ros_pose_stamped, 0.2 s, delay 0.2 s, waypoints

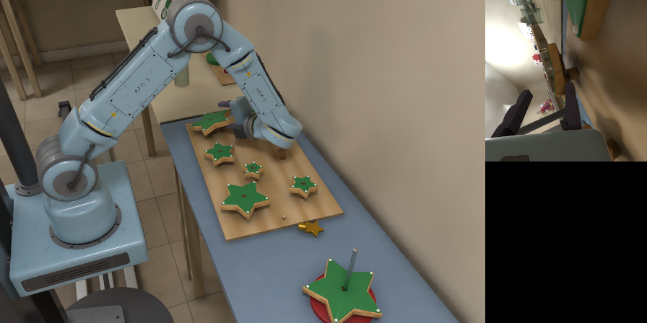R 476 129 58, -38 84 -39, 24 -32 -92, 55. Camera 169 -786 719, 27 72 -64, 94 -35 0
pose: {position: {x: 0.4759, y: 0.1287, z: 0.0576}, orientation: {x: -0.806, y: -0.209, z: 0.092, w: 0.546}}
gripper: {position: 0.0553}

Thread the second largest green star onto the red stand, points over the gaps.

pose: {position: {x: 0.4748, y: 0.1310, z: 0.0616}, orientation: {x: -0.792, y: -0.202, z: 0.100, w: 0.567}}
